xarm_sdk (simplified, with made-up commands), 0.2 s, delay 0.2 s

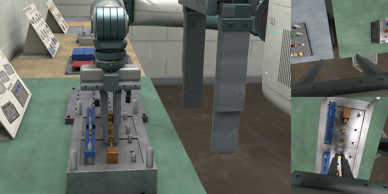R 534 36 63, 0 -1 -100, -100 0 0, 12. L 446 504 278, 0 0 -100, 0 -100 0, 128. Base. Camera 570 937 435, -12 -95 -29, -99 12 1
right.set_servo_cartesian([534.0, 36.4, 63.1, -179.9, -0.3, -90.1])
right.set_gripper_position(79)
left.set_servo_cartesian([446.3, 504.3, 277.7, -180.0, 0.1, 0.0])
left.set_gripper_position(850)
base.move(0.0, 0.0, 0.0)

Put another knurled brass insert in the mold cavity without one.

right.set_servo_cartesian([534.0, 37.2, 62.1, -179.9, -0.3, -90.1])
right.set_gripper_position(179)
left.set_servo_cartesian([446.3, 504.3, 277.6, -179.9, 0.2, 0.0])
base.move(0.0, -0.2, 0.0)
